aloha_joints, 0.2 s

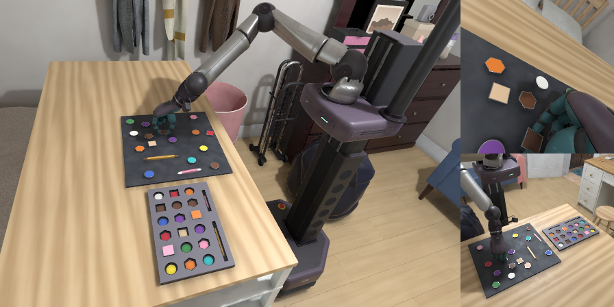R joints 53 79 52 83 65 -31 -110, 648 -194 923, 0 0 -100, 96 -28 0, 12, tips 15 28 124, 15 67 125, 7 43 71, -10 40 63, -22 39 57. Torso joints 851. Base. Camera 788 699 1591, -34 -69 -64, -93 33 14
[0.930, 1.376, 0.904, 1.456, 1.126, -0.536, -1.913, 0.13, 0.015, 0.028, 0.124, 0.015, 0.067, 0.125, 0.007, 0.043, 0.071, -0.010, 0.040, 0.063, -0.022, 0.039, 0.057, 0.851, 0.000, 0.000, 0.000]

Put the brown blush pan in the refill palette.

[0.931, 1.367, 0.906, 1.460, 1.138, -0.537, -1.919, 0.00, 0.016, 0.036, 0.122, 0.016, 0.060, 0.123, 0.007, 0.043, 0.069, -0.010, 0.040, 0.061, -0.021, 0.040, 0.055, 0.851, 0.000, 0.000, 0.000]
